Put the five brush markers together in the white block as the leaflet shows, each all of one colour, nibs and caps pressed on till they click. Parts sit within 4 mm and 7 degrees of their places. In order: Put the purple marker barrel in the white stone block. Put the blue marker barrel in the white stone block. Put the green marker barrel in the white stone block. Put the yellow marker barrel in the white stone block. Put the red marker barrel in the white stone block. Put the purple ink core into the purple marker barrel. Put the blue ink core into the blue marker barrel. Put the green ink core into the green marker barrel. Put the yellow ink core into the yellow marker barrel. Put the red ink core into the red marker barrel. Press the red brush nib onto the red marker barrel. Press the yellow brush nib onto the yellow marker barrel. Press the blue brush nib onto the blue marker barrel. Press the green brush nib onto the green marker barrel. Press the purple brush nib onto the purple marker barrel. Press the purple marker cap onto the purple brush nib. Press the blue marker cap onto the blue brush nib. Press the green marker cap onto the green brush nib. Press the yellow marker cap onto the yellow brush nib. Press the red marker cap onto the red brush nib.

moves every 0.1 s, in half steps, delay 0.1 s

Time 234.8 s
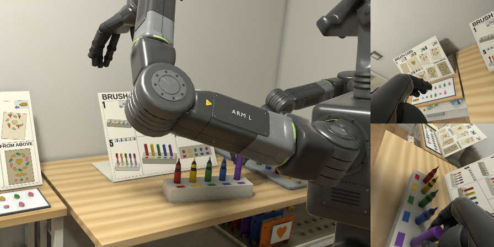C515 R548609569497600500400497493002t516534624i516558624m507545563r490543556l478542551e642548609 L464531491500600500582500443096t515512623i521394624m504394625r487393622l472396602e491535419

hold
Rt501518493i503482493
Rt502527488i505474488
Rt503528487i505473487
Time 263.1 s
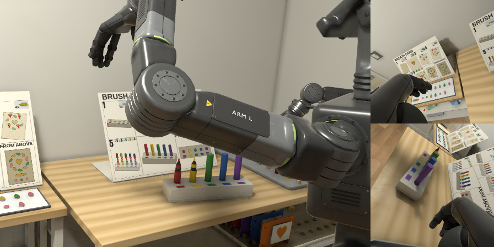C515 R586607598499600500404499473021t515521624i515572625m507543574r490540566l479539559e683558592 L465531491500600500582500443096t515512623i521394624m504394625r487393622l472396602e491535419

R572548540502478498500e530506474
R551544527500484498500
R525532513500490498500
R508516504
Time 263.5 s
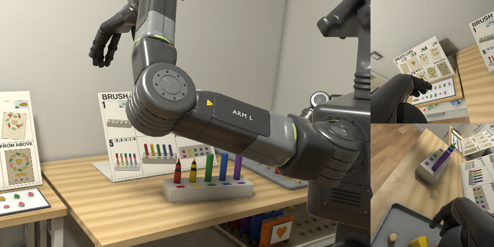C515 R599616605499600499408499460021t515521624i515572625m507543574r490540566l479539559e689560586 L465531491500600500582500443096t515512623i521394624m504394625r487393622l472396602e491535419

hold
hold
R500498498
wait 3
R498498498
hold
R498498498
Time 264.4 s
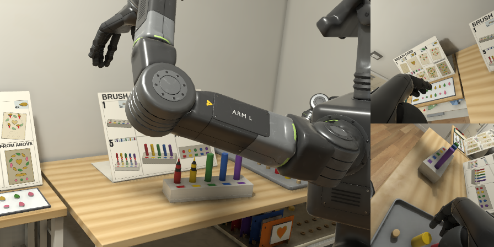C515 R600618606500600500409500459021t515521624i515572625m507543574r490540566l479539559e689560586 L465531491500600500582500443096t515512623i521394624m504394625r487393622l472396602e491535419

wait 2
R496508498
R496520500
R496528500
R498530500t500502500i500498500
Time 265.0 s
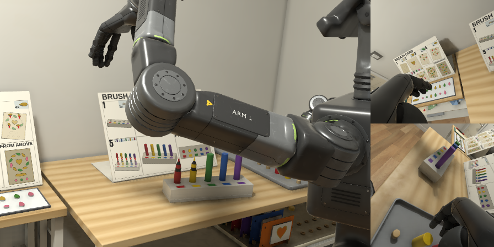C515 R599620606500600500409500459021t515521624i515572625m507543574r490540566l479539559e688560587 L465531491500600500582500443096t515512623i521394624m504394625r487393622l472396602e491535419

R498524500t500504500i500495500
R500514500
R500504498t500503500i500495500
Rt500503500i500495500
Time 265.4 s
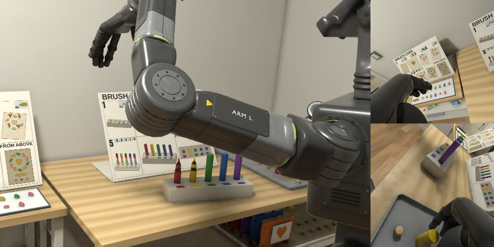C515 R599625606500600500409500459016t515525624i515568625m507543574r490540566l479539559e687560588 L465531491500600500582500443096t515512623i521394624m504394625r487393622l472396602e491535419

Rt500503500i500495500
Rt500503500i500495500
Rt499503500i500495500
Rt499503500i500495500
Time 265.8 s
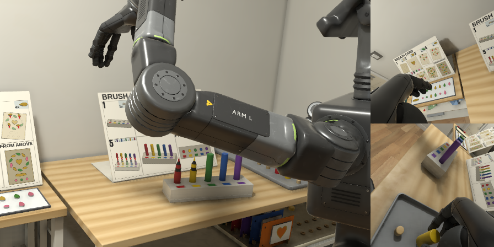C515 R599625606500600500409500459010t516528624i516563626m507543574r490540566l479539559e687560588 L465531491500600500582500443096t515512623i521394624m504394625r487393622l472396602e491535419

Rt500503500i500496499
R500494500t501510497i502489496m500500498r500500498l500500498
R500488500t502518494i503483493m500500497r500500497
R496474498500502500500t502520494i503482493m500500497r500500497l501500497
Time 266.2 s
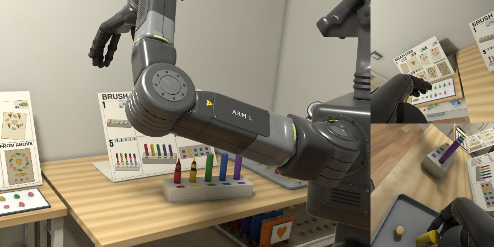C515 R599625606500600500409500459008t515528624i516560625m507543573r490540566l479539559e688560588 L465531491500600500582500443096t515512623i521394624m504394625r487393622l472396602e491535419

R488458493500504500500t502520494i503481493m500500497r500500497
R471444486500508500500m500500497r500500497l501501498
R445438477500512500500m500500497r500500497l500500498
R426440470500516500500m500500497r500500497l500500498
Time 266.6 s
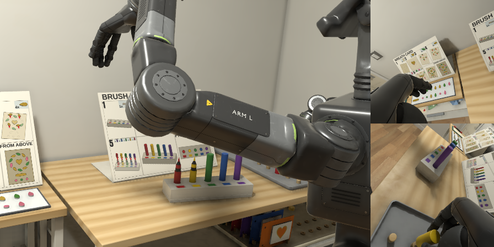C515 R596617605500600500408500462007t515530624i516559625m507544569r490540562l479540556e687559588 L465531491500600500582500443096t515512623i521394624m504394625r487393622l472396602e491535419

R412444463500520502500
R408450459500520502500m500500497r500501497l500501498
R406454454500520502500
R408458455500522502500m500500497l500501498
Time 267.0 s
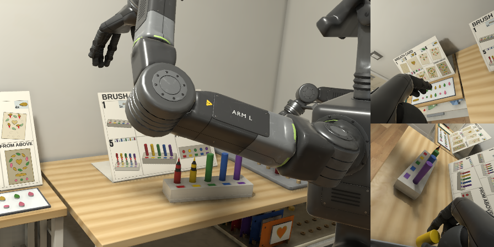C515 R579606598500600500403500474007t515529624i516559625m507544566r490540559l479540553e678558596 L465531491500600500582500443096t515512623i521394624m504394625r487393622l472396602e491535419

R407458452500522502500
R409462451500522502500m500501498r500501499l500501499e407478541
R409464449500522502500e398468534
R409468447500520502500e390464528
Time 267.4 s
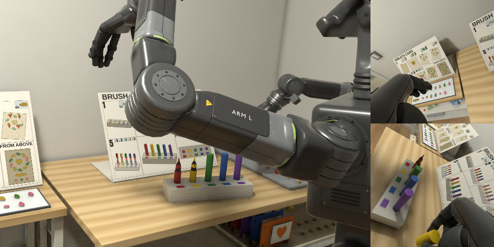C515 R559598588499600500401499489007t515529624i516559625m507544563r490541557l478541552e660555605 L465531491500600500582500443096t515512623i521394624m504394625r487393622l472396602e491535419

R409472445500520502500r499501499e389472522
R409474441500522502500e383472513
R409476439500522502500e378472503
R412482437500522502500e374470491
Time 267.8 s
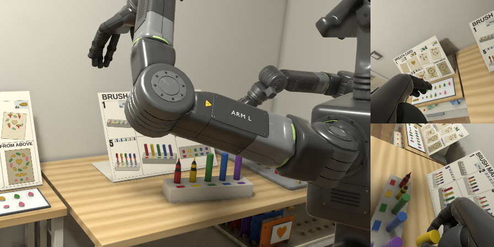C515 R540592577498600500400498504008t515529624i516559625m507545563r490542556l478542551e636548609 L464531491500600500582500443096t515512623i521394624m504394625r487393622l472396602e491535419

R414486433500520502500e375474481
R418494435500520502500e383476473
R424508437500520502500
R441518448500516502500
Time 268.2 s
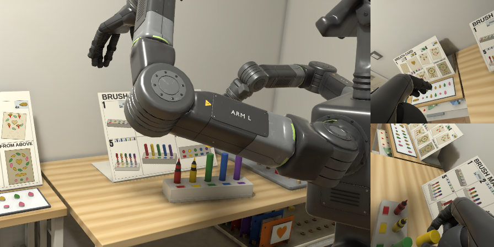C515 R521589564498600500402498519007t515529624i516559625m507545563r490542556l478542551e610542606 L464531491500600500582500443096t515512623i521394624m504394625r487393622l472396602e491535419

R466520466500510502500
R487514485
R498506496500502502500
hold
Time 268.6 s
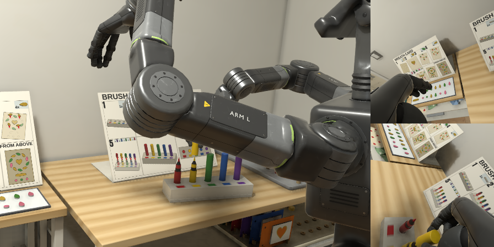C515 R512593556497600500404497527007t515529624i516559625m507545563r490542556l478542551e597543601 L464531491500600500582500443096t515512623i521394624m504394625r487393622l472396602e491535419

hold
hold
hold
hold
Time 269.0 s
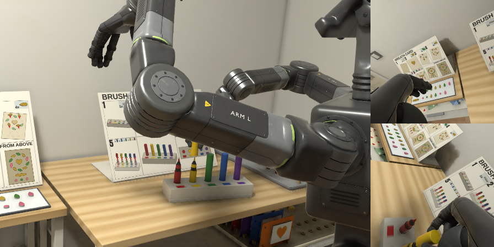C515 R511594556497600500404497527007t515529624i516559625m507545563r490542556l478542551e597543601 L464531491500600500582500443096t515512623i521394624m504394625r487393622l472396602e491535419

R506498502
hold
hold
R504498500
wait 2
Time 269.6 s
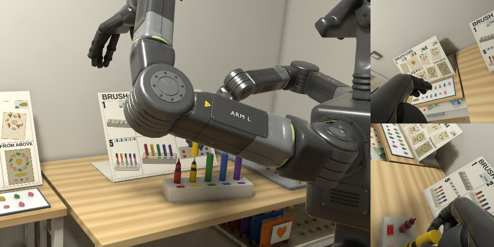C515 R512594556497600500404497527007t515529624i516559625m507545563r490542556l478542551e597543601 L464531491500600500582500443096t515512623i521394624m504394625r487393622l472396602e491535419

hold
R502502500t503520494i503482493r500501500
R502508500
R504510500
R504508500
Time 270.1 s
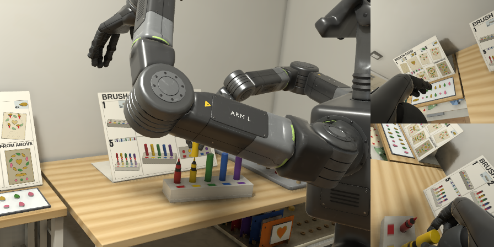C515 R512595556497600500404497528007t516530624i516560625m507545563r490543556l478542551e597543602 L464531491500600500582500443096t515512623i521394624m504394625r487393622l472396602e491535419

R502508502
R502510500
R502510500
R502508500
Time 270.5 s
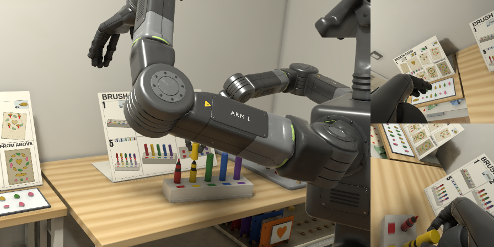C515 R512597556497600500404497528007t517530624i516560625m507545563r490543556l478542551e597545602 L464531491500600500582500443096t515512623i521394624m504394625r487393622l472396602e491535419

R502508500
R502508500
R504508500
R502508500
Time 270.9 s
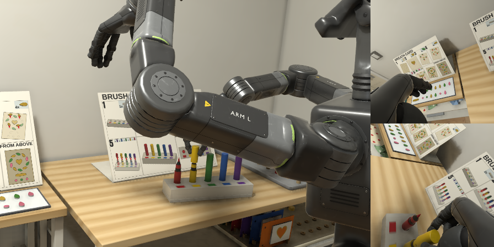C515 R512599556497600500404497527007t517530624i516560625m507545563r490543556l478542551e597546602 L464531491500600500582500443096t515512623i521394624m504394625r487393622l472396602e491535419

R502508500
R502510500
R502510500
R502508500
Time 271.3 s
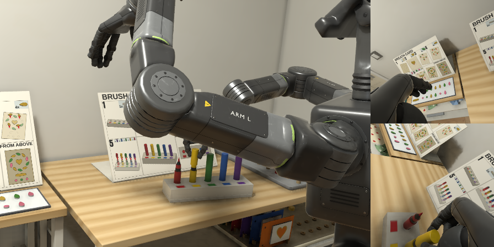C515 R512602556497600500404497527007t517530624i516560625m507545563r490543556l478542551e597547602 L464531491500600500582500443096t515512623i521394624m504394625r487393622l472396602e491535419

R502508500
R504508500t500519494
R504508500
R502508500e500498500
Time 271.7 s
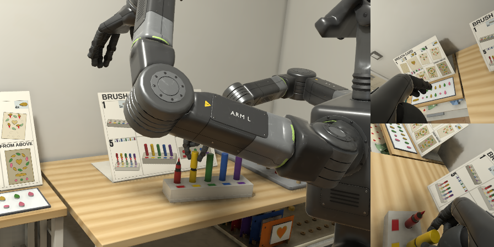C515 R512604556497600500404497527007t516530624i516560625m507545563r490543556l478542551e597549602 L464531491500600500582500443096t515512623i521394624m504394625r487393622l472396602e491535419

R502510500
R502508500
R502510500
R502510500
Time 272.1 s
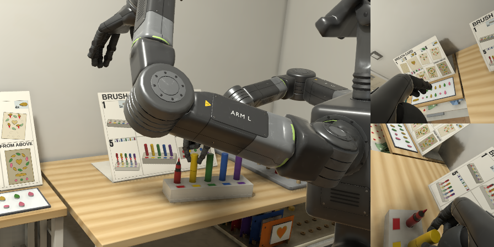C515 R512606556497600500404497527007t516530624i516560625m507545563r490543556l478542551e597549602 L464531491500600500582500443096t515512623i521394624m504394625r487393622l472396602e491535419

R504514500
R504516500
R504520502
R504522502
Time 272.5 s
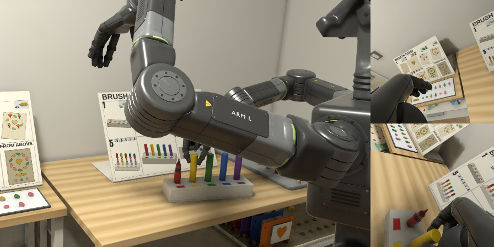C515 R512607556496600500404496527007t515530624i516559625m507545563r490543556l478542551e596550602 L464531490500600500582500443096t515512623i521394624m504394625r487393622l472396602e491535419

R504516500t503519494
R504514500
R504514500
R504518500
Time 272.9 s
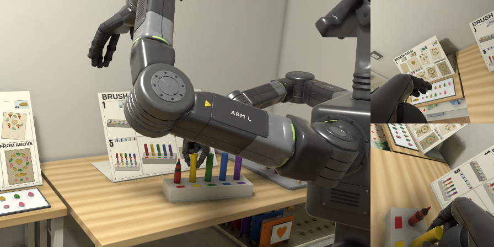C515 R512609556496600500404496527002t515533623i516556624m507545562r490543556l478542551e596551602 L464531491500600500582500443096t515512623i521394624m504394625r487393622l472396602e491535419

hold
R504498500
hold
Rt504518494
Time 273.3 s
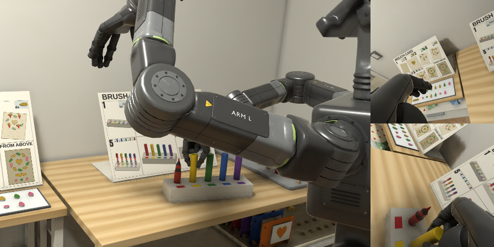C515 R512609556497600500404497527004t515532624i516557625m507545562r490543556l478542551e596551602 L464531491500600500582500443096t515512623i521394624m504394625r487393622l472396602e491535419

hold
hold
hold
hold
